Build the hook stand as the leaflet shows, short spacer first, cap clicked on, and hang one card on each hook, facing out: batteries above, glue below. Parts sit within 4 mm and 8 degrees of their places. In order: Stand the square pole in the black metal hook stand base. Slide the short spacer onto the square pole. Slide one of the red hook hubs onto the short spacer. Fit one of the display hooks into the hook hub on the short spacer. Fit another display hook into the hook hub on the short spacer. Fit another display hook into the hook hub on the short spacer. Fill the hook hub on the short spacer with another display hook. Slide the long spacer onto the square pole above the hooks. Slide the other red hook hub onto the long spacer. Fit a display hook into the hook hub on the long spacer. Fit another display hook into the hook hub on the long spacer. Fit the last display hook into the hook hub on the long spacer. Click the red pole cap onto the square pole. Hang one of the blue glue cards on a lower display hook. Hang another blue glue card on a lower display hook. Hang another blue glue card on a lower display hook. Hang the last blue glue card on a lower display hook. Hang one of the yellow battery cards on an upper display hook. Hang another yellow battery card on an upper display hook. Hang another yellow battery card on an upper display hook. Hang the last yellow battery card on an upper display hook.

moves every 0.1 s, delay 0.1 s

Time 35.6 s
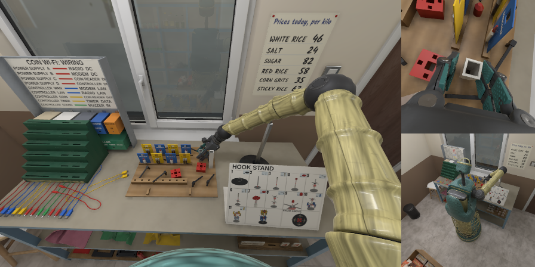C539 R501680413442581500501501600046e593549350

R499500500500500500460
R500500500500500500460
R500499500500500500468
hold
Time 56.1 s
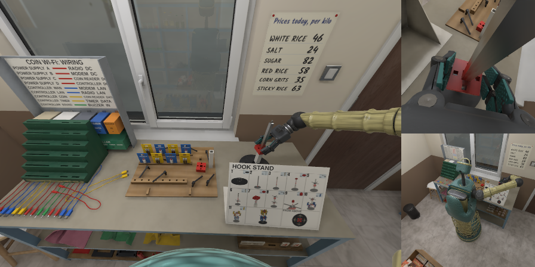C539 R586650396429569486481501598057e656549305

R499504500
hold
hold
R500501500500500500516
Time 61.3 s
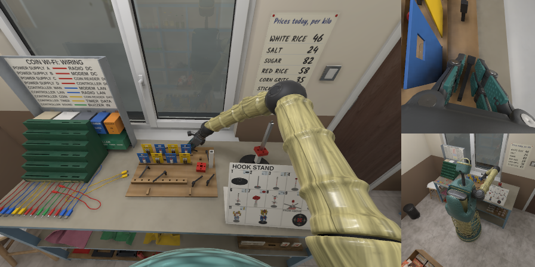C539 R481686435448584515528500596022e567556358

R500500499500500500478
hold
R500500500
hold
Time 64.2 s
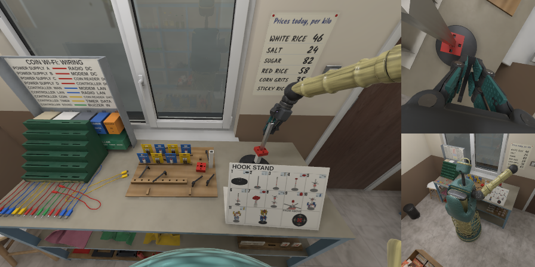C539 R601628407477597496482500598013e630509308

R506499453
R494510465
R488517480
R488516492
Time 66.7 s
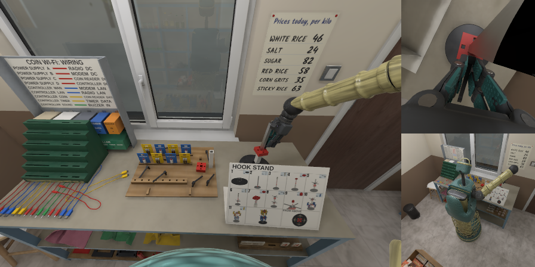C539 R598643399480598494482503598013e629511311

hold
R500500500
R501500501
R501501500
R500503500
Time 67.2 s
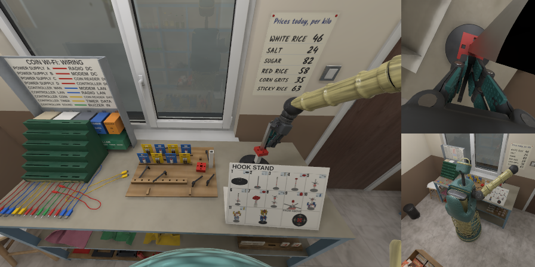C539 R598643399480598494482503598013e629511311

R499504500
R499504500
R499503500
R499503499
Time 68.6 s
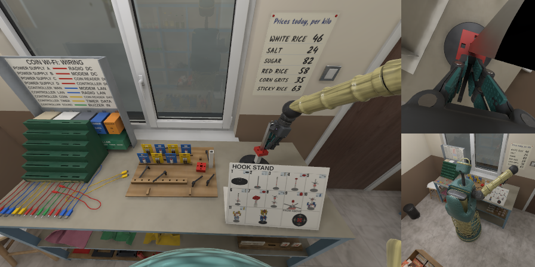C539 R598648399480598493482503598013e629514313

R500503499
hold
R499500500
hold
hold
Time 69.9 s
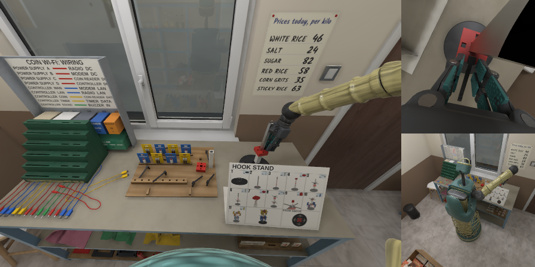C539 R599649399480598493481503598025e629514314

R512474502
R515472504
R515472508
R510476512
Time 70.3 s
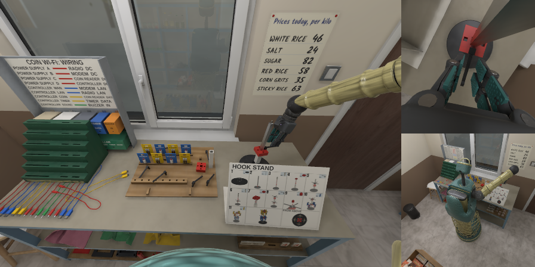C539 R603639400480598494482503598025e631511309

R493484520
R475492527
R460499534
R451501536500499500505
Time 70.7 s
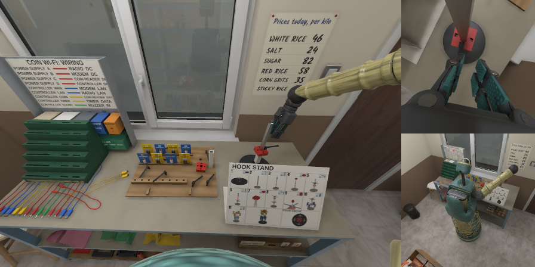C539 R599632410480598493482503598025e624511316

R444505521500496502500
R440510500500492504500
R441512481500489505500
R441512470499487506500
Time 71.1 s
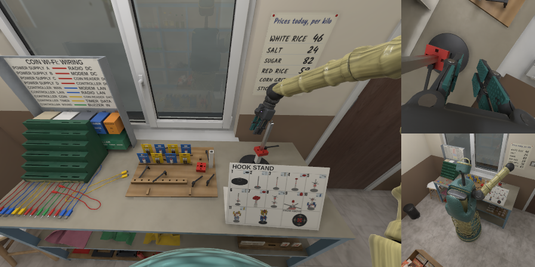C539 R575635416477597490473503596030e614514325

R442510466498486507500
R442509465498486507500
R443509465498486507500
R442509464497486507500
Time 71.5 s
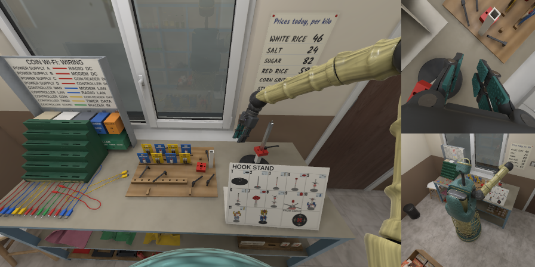C539 R553639404472595484456502590030e612514326

R442509465496486506500
R442509465496486506500
R443510465496486506500
R444511465496486506500
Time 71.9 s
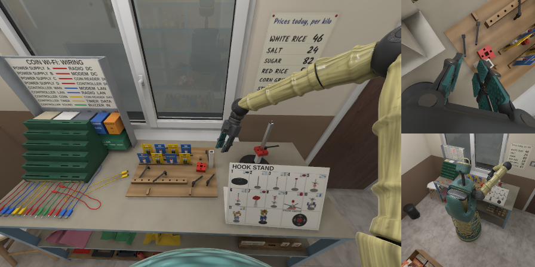C539 R527644390469591473438502578030e605517332

R446517467496486506500
R449525469496487505500
R457531474496488504500
R468533480496491504500
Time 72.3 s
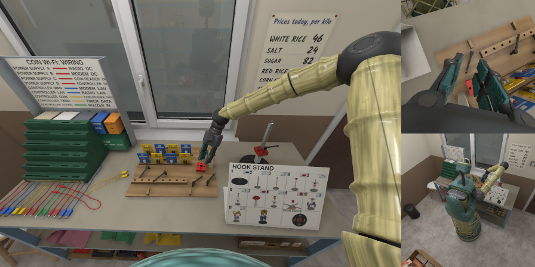C539 R504651376469587461423501563030e594525341

R480532487498494503500
R490529493499497502500
R496521497
R499514499500500500500
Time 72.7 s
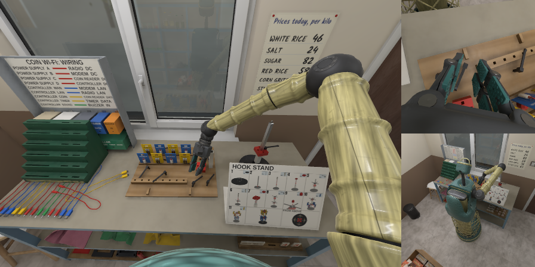C539 R494665370470584454417501555030e587537349

R500506499
hold
hold
R500500500
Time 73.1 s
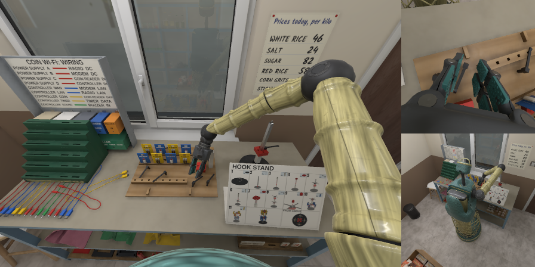C539 R493669369470584454416501555030e586539350

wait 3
R500500500
hold
hold
R500506499
R501512498
R501517499500501500500
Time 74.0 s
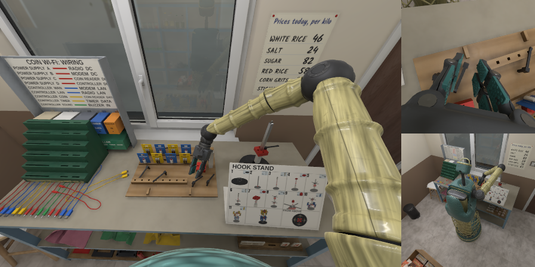C539 R493670370470584454417501555030e586540350

R500519500
R500521500
R500521500
R500519500
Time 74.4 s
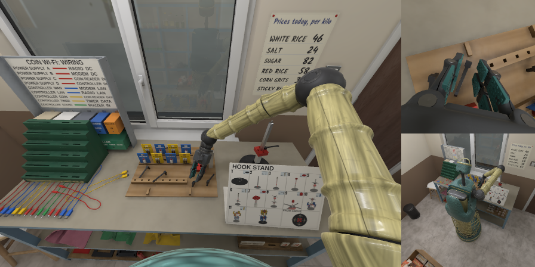C539 R494680369470584454417501556030e585547353

R500516499
R500512500
R500507500
R500504500
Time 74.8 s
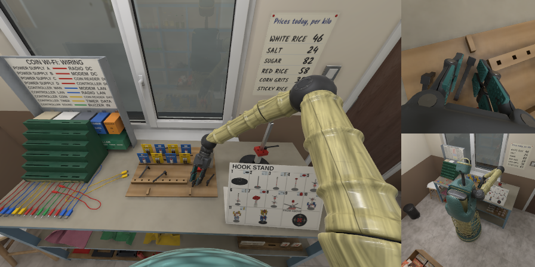C539 R494686369470584454417501556030e584551354

hold
R500501500500500500470
hold
hold
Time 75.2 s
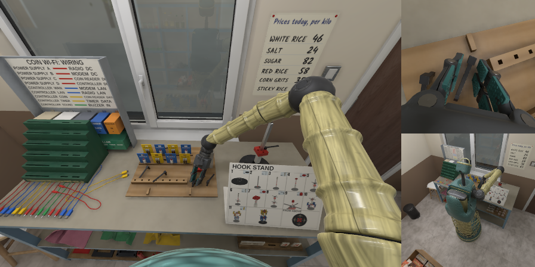C539 R494686369470584454417501556030e583551354

hold
hold
hold
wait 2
R499492499
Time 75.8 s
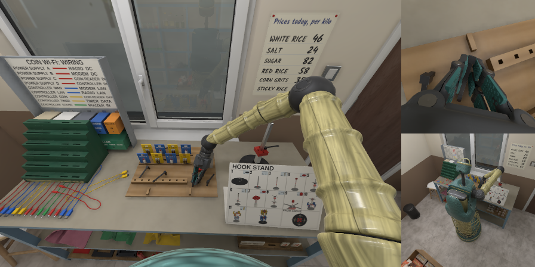C539 R494686369470584454417501556013e584551354

R499482499
R499473500
R500468500
R502466501500499499500
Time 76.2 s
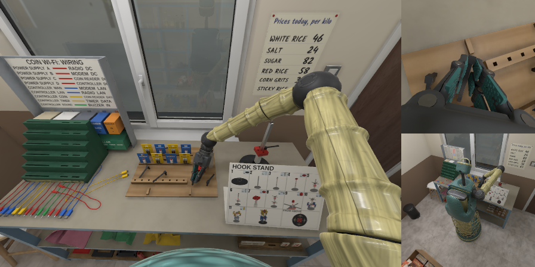C539 R494680369470584455417500556013e585546352

R505465502500498499500
R511464504501496499500
R518461508502493498500
R528456513503490498500
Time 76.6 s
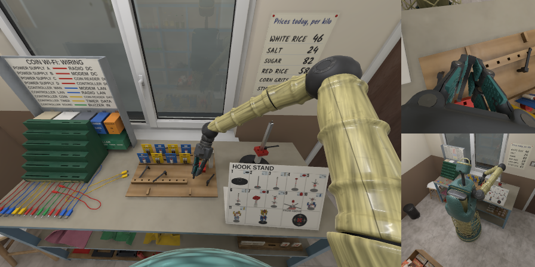C539 R498662371473585455415501552013e589532346

R535455517504488497500
R543460520504487497500
R549469523504487497500
R554479526505487497500
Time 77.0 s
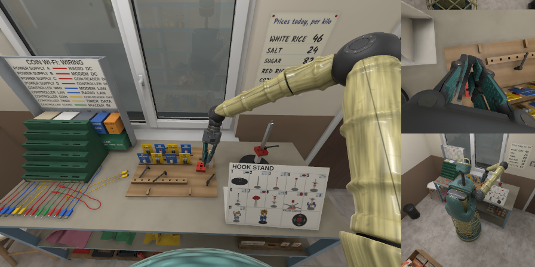C539 R514644378484589457407501537013e598522338

R558488527505487497500
R558492528505487497500
R558494528505487497500
R559494529505488497500
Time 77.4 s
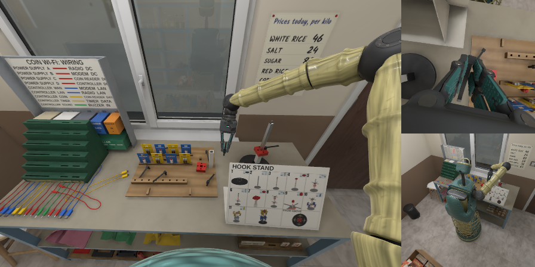C539 R539638390494592461402502518013e607520333

R559493528506488498500
R559493528506487498500
R558493527505487498500
R556491527505488499500
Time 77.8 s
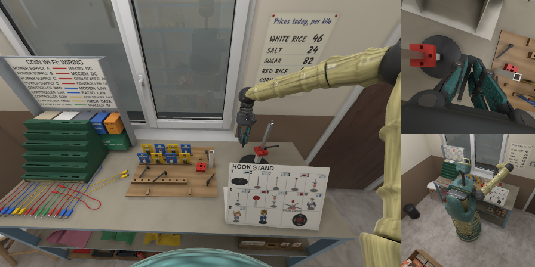C539 R565635402503595468400503500013e616521329

R552489525506489499500
R545489520505490499500
R537491514504491499500
R526501504503494499500
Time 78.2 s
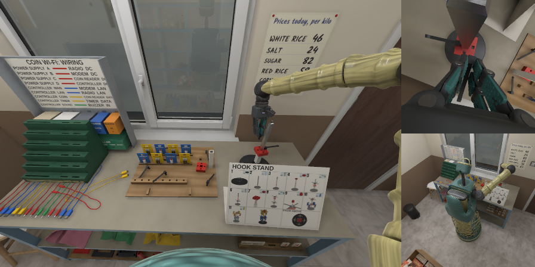C539 R584630410507596475401504486013e621522325

R517511495502496500500
R508513491e511505495
R503509493e507504497
R500504496e503502499
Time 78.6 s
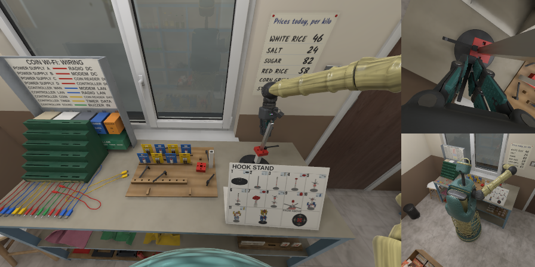C539 R592633410509597478402504480013e627524322

hold
hold
hold
R494506499500500499500
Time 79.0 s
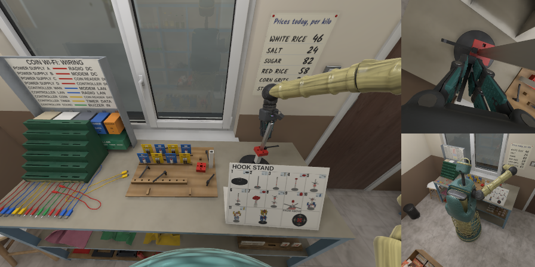C539 R593634409509597478402504480013e627524322

R488511498
R484515498
R485516498
R490514498500501500500
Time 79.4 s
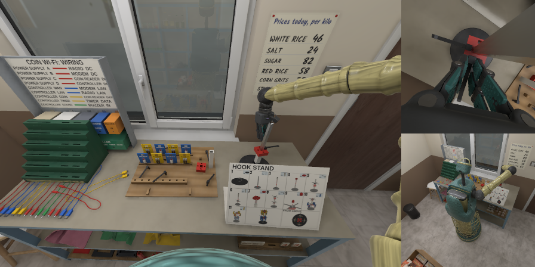C539 R588640408510597478402505480013e625525324

R495510498
R498505499500500500500
hold
hold
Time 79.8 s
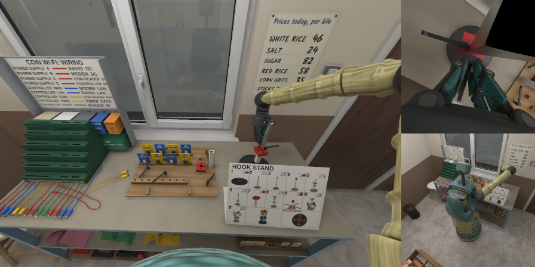C539 R586643408510597478402505480013e623526326

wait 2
R500500499
R499501499
R499502500
R499504500
R500504500
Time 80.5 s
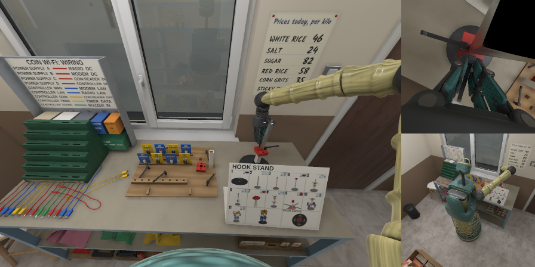C539 R586644408510597478402505480013e623527327

R500504499
R500503499
hold
R499500500
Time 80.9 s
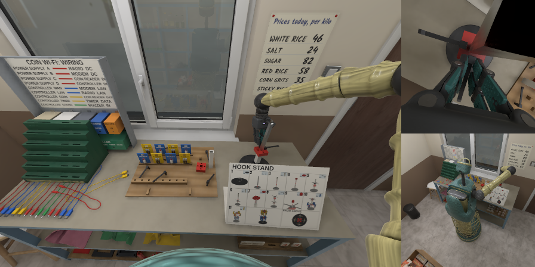C539 R586646408510597478402505480013e623527327

hold
hold
R500504500
R500508500
R500508500
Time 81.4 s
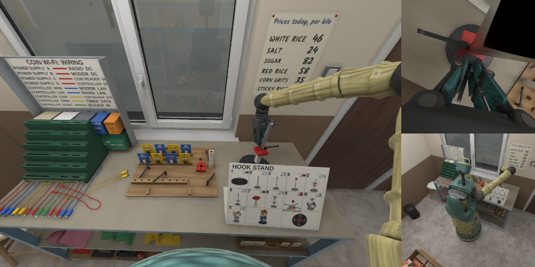C539 R586647408510597478402505480013e623528328

R499505500
R499503499
hold
hold
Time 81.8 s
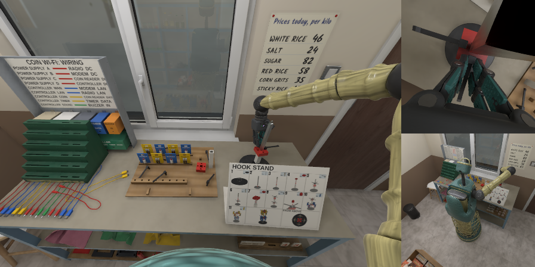C539 R586649408510597478402505480013e623529328

hold
R500500500500500500512
hold
hold
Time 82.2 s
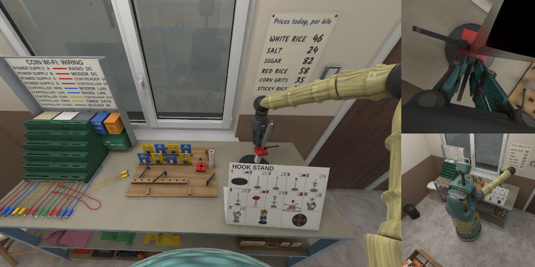C539 R586649408510597477402505480025e623529328

hold
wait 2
R498492503
R497482507
R496475512e496495500
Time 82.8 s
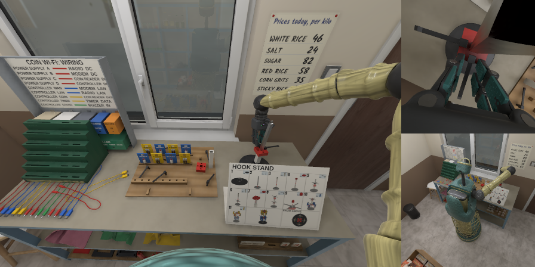C539 R585647408510597478402505480025e622529328

R495472516500500500505e494496502
R492475517499501500500
R487480515499503500500
R479492502497507500500
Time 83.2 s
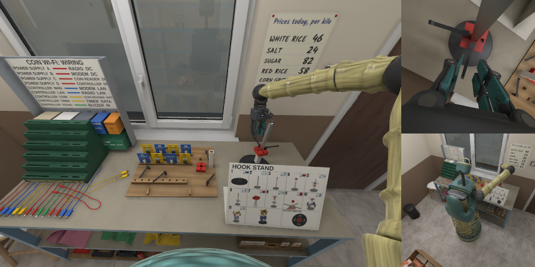C539 R583636415509597477402505481030e619526329

R470503488496511500500
R461512477494514500500
R454517469493517501500
R449520465492520502500
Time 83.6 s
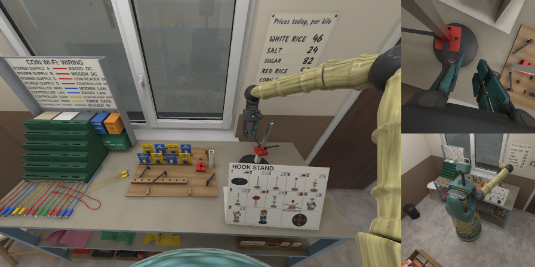C539 R568639409504595469400504499030e613525332

R447520464492521503500e493508508
R447521464492521503500
R447521463492521504500
R446520464492521505500
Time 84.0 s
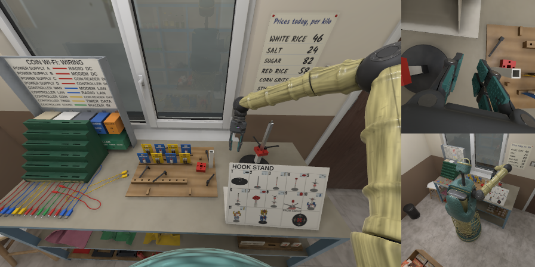C539 R542649392488590458406503533030e608528337

R448520465493520505500
R454522468494518505500
R462523474495515505500
R474524481497510504500
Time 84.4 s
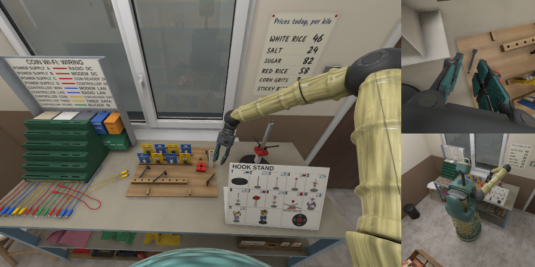C539 R524657380473586456416501555030e606531339

R484524487499505502500
R492519493
R496513496500501501500
hold
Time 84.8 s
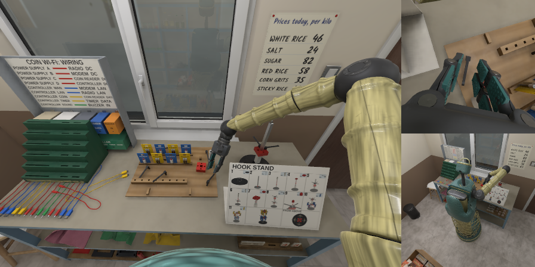C539 R518667375468584456420501560030e604537342

R500501499
hold
hold
hold
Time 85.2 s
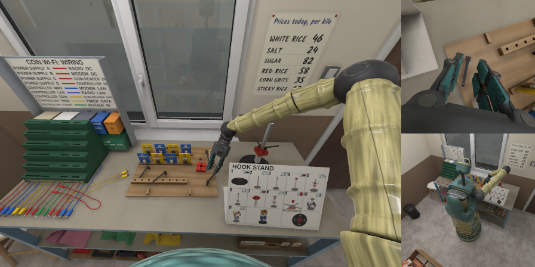C539 R518667375467584457420500561030e605538343

Re511511499
Re522521497
Re524527497
Re524528496
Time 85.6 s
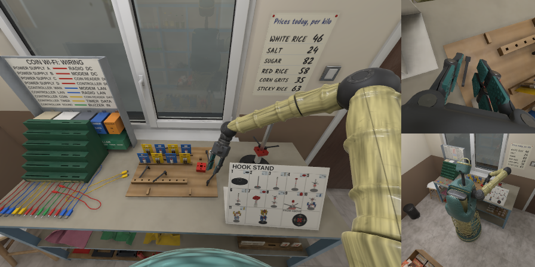C539 R518667375467584457420500560030e609542342

Re522529496
R499499500e522530495
Re520531495
Re518531495
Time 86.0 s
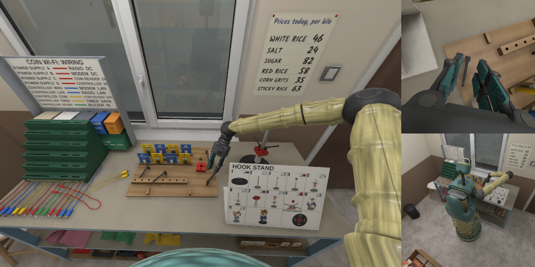C539 R517667375467584457420500560030e621558340

R500500500e518533494
Re516533494
R500500500e514533494
R500500500e512532494
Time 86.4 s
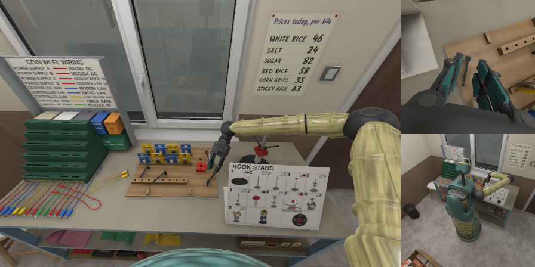C539 R517668375467584456420500560030e627569338

Re511532494
hold
R500500500
hold
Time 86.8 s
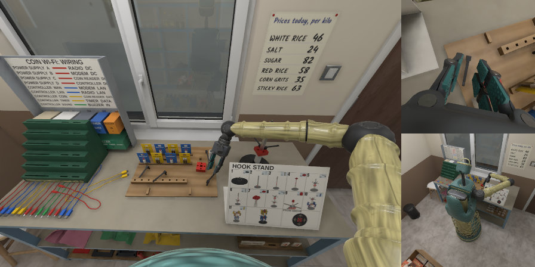C539 R517667375467584456420500560030e630580335

hold
R499506498
R498512496
R496515495500501499500e501528498
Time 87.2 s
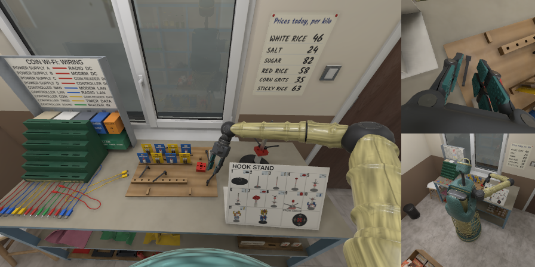C539 R517669374467584456420500560030e630580336

R496515496
R498513497500500500500
R498508498
hold
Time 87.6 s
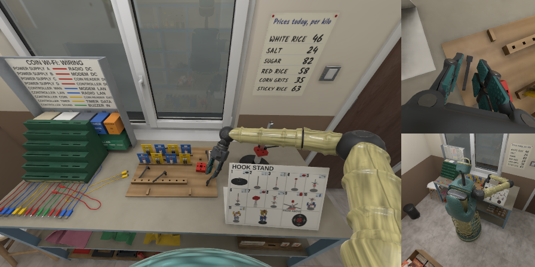C539 R516675373468584456420501561030e630589335

hold
R500500500
hold
hold
R499504499
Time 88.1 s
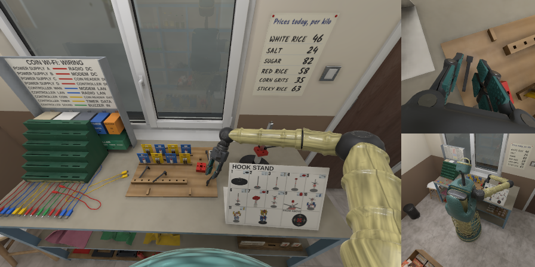C539 R516676372468584456421501561030e630589335

R498510497
R497515496499500500500
R496517496
R496516497e497511501
